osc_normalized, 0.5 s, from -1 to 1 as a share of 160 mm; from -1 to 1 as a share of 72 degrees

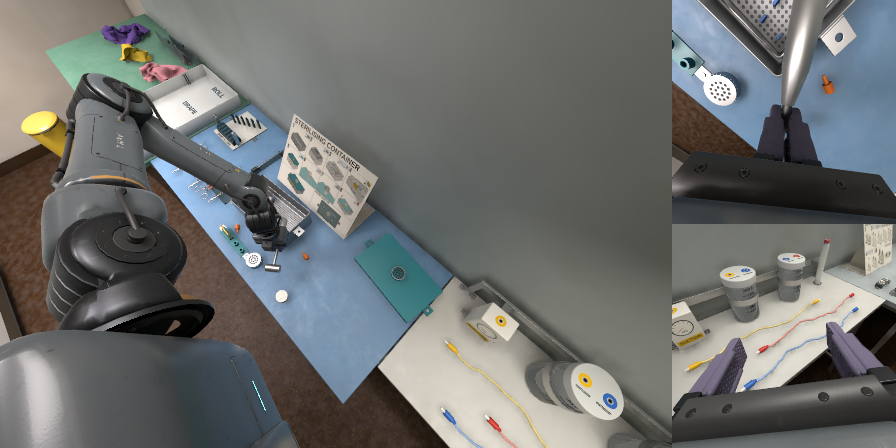R 276 -325 280, 81 -48 -35, -43 -88 21, 94. L 200 420 132, 0 1 -100, 77 -64 0, 9. Base. Head 57 64. Camera 194 52 927, 24 37 -90, 84 -55 0

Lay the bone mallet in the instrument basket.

[0.000, 0.000, 0.000, 0.000, 0.000, 0.000, -1.00, 0.104, 0.812, -0.057, -0.003, -0.004, 0.608, 0.99, 0.000, 0.000, 0.000, 0.000, 0.000]
